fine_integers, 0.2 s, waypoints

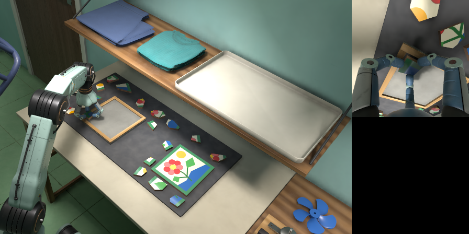R 481 291 37, 0 0 -100, 100 -1 0, 34, tips 0 -23 132, 23 12 133, -24 12 132. Base. Camera -186 -736 1178, 57 45 -69, 67 -74 7
48086,29076,3699,22270,22155,-13,3394,0,-2275,13161,2269,1170,13261,-2382,1188,13243,0,0,0

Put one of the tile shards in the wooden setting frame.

48082,29082,3047,22222,22200,-11,1869,0,-1889,12966,876,846,12549,-1039,701,12556,-3,22,-1
